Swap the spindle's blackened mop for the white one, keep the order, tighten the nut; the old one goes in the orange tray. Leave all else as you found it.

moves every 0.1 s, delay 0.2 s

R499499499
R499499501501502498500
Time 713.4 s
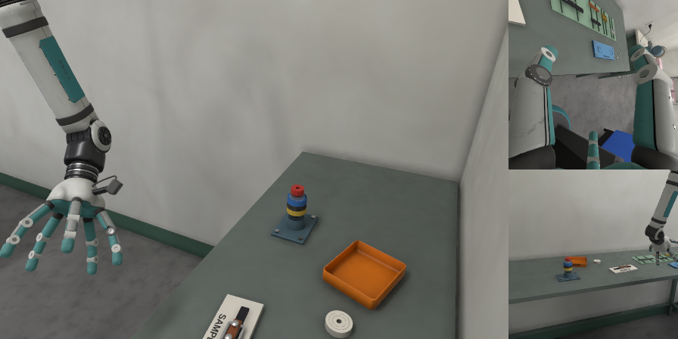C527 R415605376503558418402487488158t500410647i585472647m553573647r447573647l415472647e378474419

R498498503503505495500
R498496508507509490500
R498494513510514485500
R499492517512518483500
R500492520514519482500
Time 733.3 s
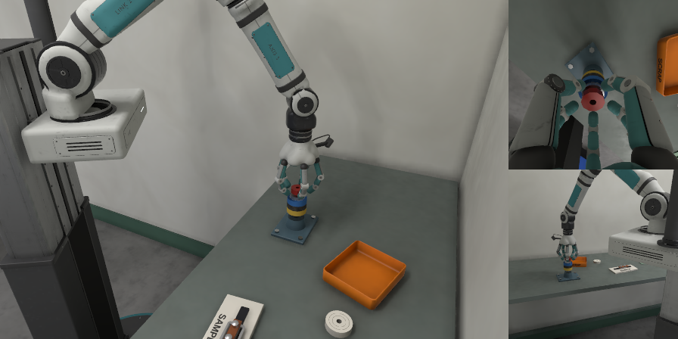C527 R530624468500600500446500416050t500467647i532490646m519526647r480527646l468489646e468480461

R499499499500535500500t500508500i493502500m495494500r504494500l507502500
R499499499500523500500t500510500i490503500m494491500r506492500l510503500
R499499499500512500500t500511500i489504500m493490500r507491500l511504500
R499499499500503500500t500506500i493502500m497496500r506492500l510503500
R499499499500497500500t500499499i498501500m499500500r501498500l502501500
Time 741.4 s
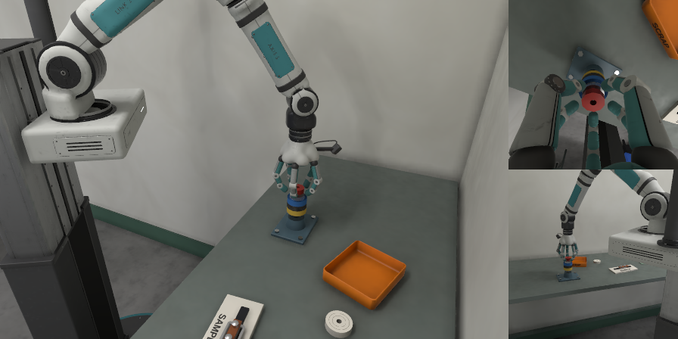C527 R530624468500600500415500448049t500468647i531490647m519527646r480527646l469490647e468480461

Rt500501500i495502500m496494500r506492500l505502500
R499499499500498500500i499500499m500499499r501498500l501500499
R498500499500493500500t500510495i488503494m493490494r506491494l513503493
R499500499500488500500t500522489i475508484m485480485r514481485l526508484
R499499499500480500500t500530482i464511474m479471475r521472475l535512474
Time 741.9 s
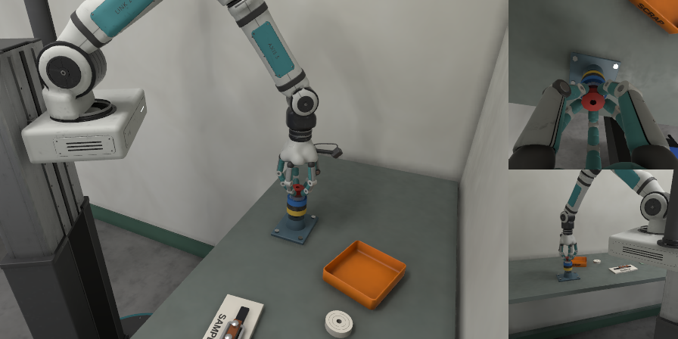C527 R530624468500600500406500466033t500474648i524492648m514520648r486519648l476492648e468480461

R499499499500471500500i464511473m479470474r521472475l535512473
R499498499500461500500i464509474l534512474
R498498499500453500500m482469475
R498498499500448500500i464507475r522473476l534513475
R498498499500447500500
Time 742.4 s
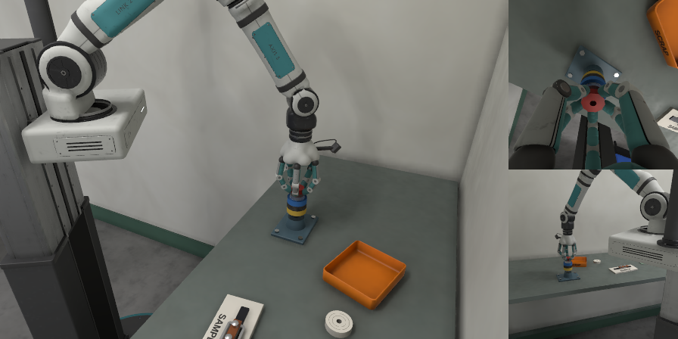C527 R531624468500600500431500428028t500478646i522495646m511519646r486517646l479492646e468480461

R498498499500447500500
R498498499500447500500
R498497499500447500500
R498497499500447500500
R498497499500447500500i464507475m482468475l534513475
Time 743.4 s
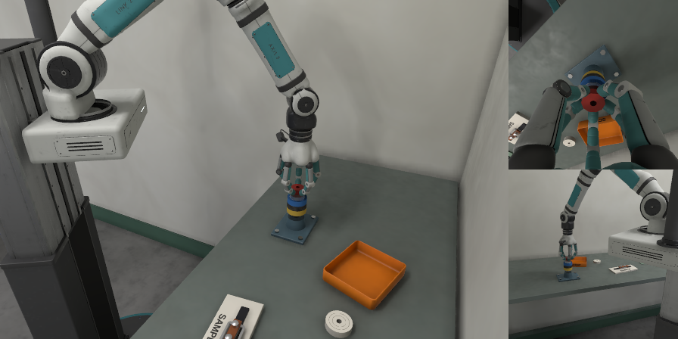C527 R531624468500600500594500465028t500478646i522494646m513519646r487518646l479493646e468480461

R499497499500447500500
R499497499500447500500m482468474r522473475
R499497499500447500500
R498497499500447499500
R498496499500447499500
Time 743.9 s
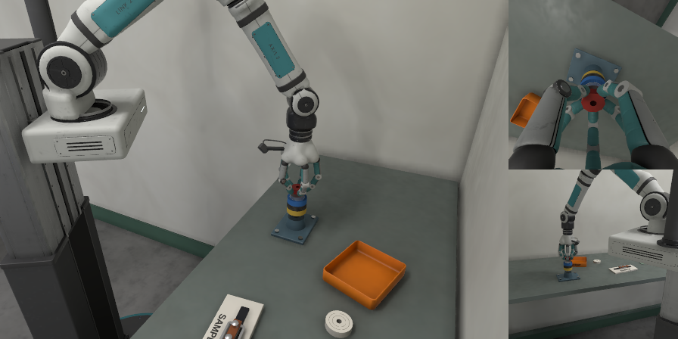C527 R531624468500600501581500559028t500478646i522494646m513519646r487518646l479493646e468480461

R498496499500447500500
R499496499499447500500
R498496499500447499500
R498496499500447499500
R498496499500447500500
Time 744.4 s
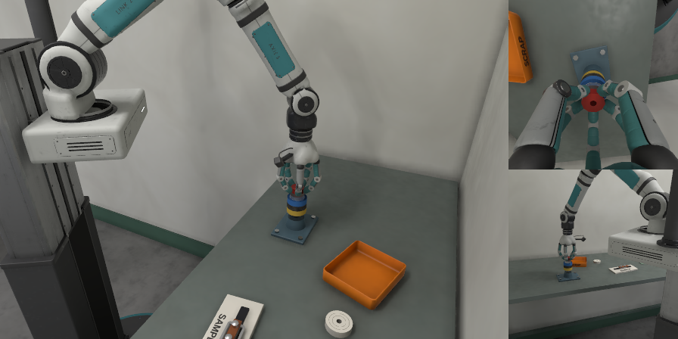C527 R531624468500600500495500600028t500478646i521494646m513518646r487518646l479493646e468480461

R499496499500447500500
R499496499500447500500
R498496499500447500500i464507474r523473475l534513475
R498496499500457500500
R499496499500478500500
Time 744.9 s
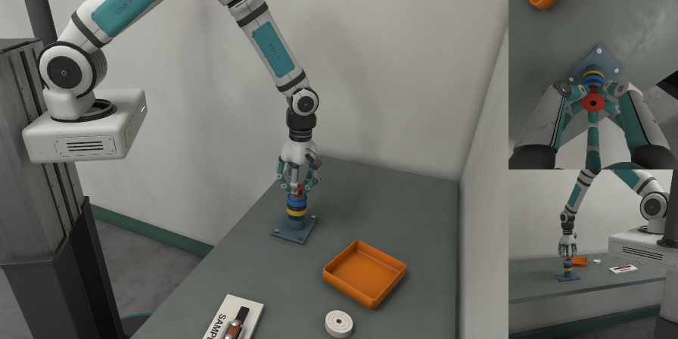C527 R531624468500600500413500550028t500478646i521493646m513518646r487518646l479493646e468480461

hold
hold
R499499499500500500500
hold
hold
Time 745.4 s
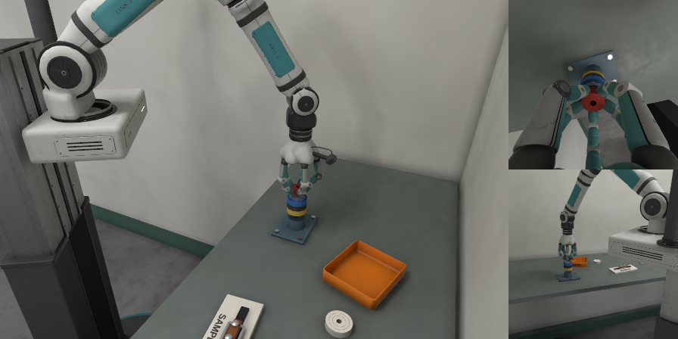C527 R531624468500600500401500512028t500478646i521493646m513518646r487518646l479493646e468480461

hold
R499497499500502500500t500525485i467508477m482472477r520475478l531512478
R498496498501505500500t500512494i484503492m492486492r510488492l515506492
R498497498501510500500t500499500i499500500m499500500r500499500l501500500
R498498499500516500500i501500500m501500500r499500500l500499500
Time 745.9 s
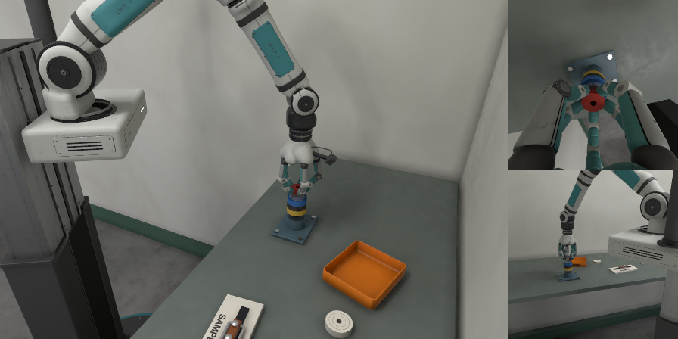C527 R531624468500600500401500513028t500478646i522493646m514518646r487518646l479493646e468480461

R499499499500531500500r500500499l500500499
R499499499500545500500t500501499i500500499m500500499r500500499l500500499
R499499498500552500500t500500499i501500499m500501499r499501499l499500499
R499499499500553500500t500495499i505499499m503505499r497504499l496498499
R499499499501553500500t500490499i508498500m505508500r493508500l491496499
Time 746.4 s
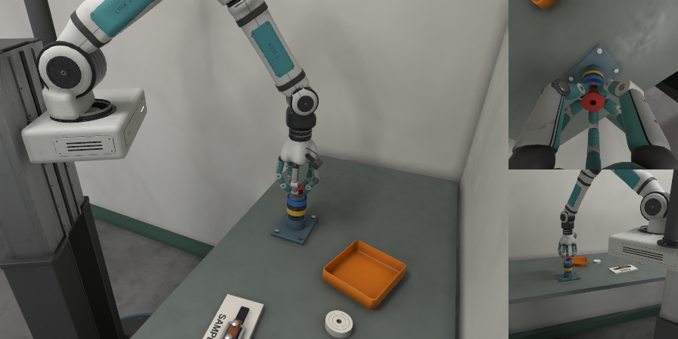C527 R530623468500600500423500564033t500475647i523492646m515519646r486520646l476493647e468480461

R499499499501553500500t500492500r494507501l492496500
R499499499500553500500m503504501r497504501l495498501
R499499499500553500500
R499499499500553500500
R500499499501553500500
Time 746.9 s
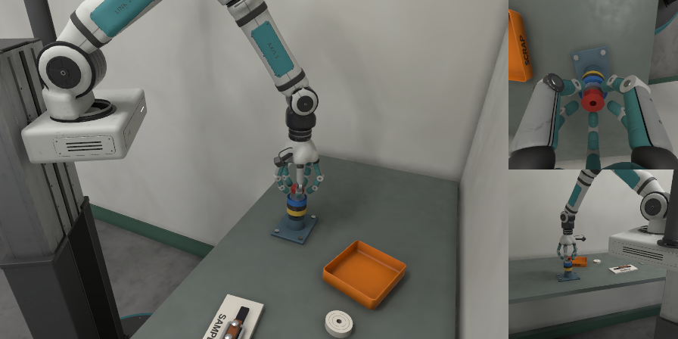C527 R530623468500600500513500599051t500466646i531490646m519527646r480527646l468489646e468480461

R500499499501553500500
R499499499500553500500
R499499499500552500500
R499499500501552500500
R499499499501553500500
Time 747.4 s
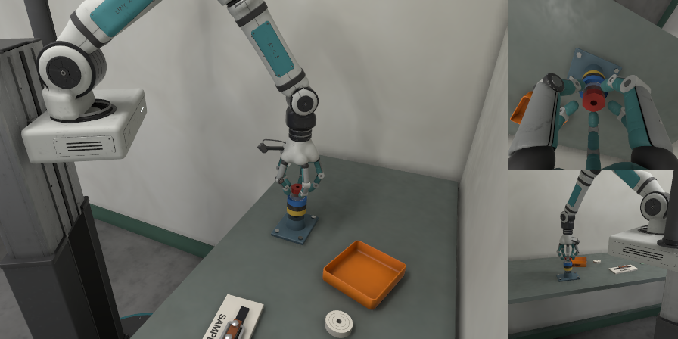C527 R531623468501600500585499552051t500466646i531490646m520527647r481527646l468489647e468480461

R499499499500553500500
R499499499500553500500
R499499499501553500500
R499499499501553500500
R499499499500553500500
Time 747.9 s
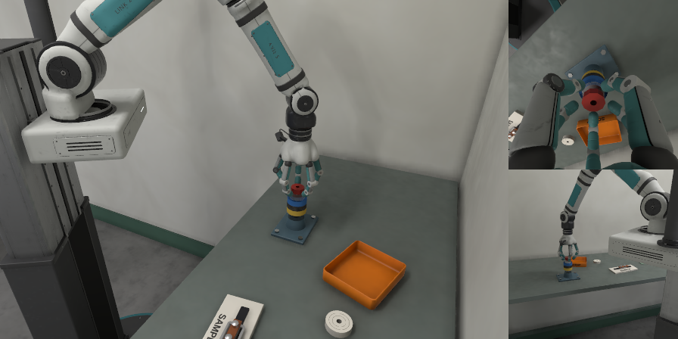C527 R530623468501600500586499448051t500466646i531490646m520527647r481527646l468489647e468480461

R499499499500552500500
R499499499501552500500
R499499499501553500500
R499499499500553500500
R499499499500553500500
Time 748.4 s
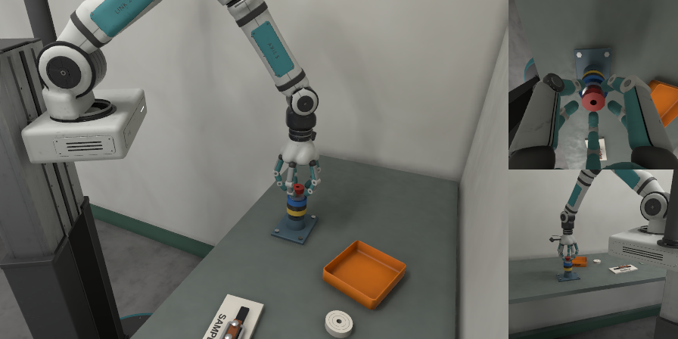C527 R530623468500600500504500400051t500466646i531490646m520527647r481527646l468489647e468480461

R499500499500553500500
R499499499500552500500l501500500
R499499499500545500500t500504500i497501500m497497500r502497500l504501500
R499499499501535500500t500507500i493502500m495494500r504494500l507503500
R499499499501523500500t500510500i490503500m494492500r506492500l510503500
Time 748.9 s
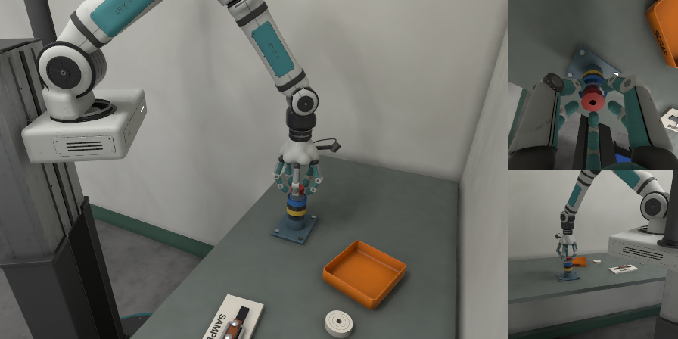C527 R531623468500600500419500441051t500466646i531490646m520527647r481527646l468489647e468480461

R499499499500512500500t500511500i489503500m493491500r506491500l511504500
R499499499500503500500t500502500i498500499m498498499r501498499l503501499
R499499499500497500500t500508496i489503494m493490494r507490494l512504493
R499500499500493500500t500517489i476508484m485479484r514480485l525508483
R499499499500488500500t500526483i467511475m480472475r520472476l534511474
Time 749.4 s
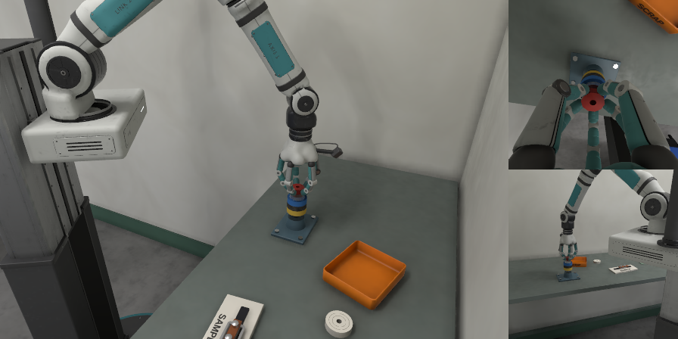C527 R531623468500600501406500466032t500475647i523493647m514520647r486520646l477493647e468480461

R499498499500480500500t500524485i468510477m481473477r519474478l533511476
R499498499500471500500i469509478
R498497499500461499500
R498497499500453499500
R498497499500449500500
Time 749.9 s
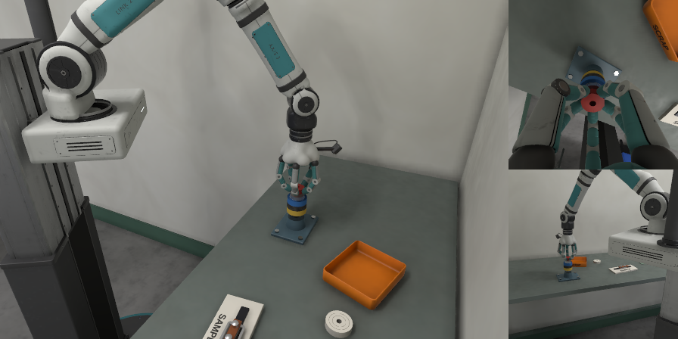C527 R531624468500600500420500440027t500478645i521494644m512518645r487517644l479492645e468480461

R498497499500447500500
R498497499500447500500
R498497499500447500500
R498497499500447500500
R498497499500447500500i469508478m483472478r520476479l531512477
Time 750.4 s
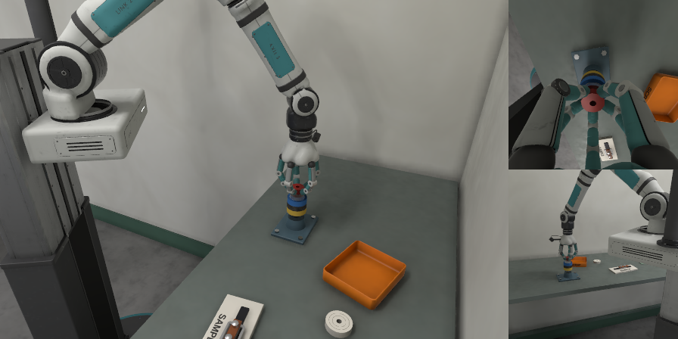C527 R531624468500600500512500401027t500478645i521494645m512518645r487517644l479492645e468480461

R498497499500447499500
R498497499500447499500
R498497499500447500500
R498497499500447500500
R498496499500447500500
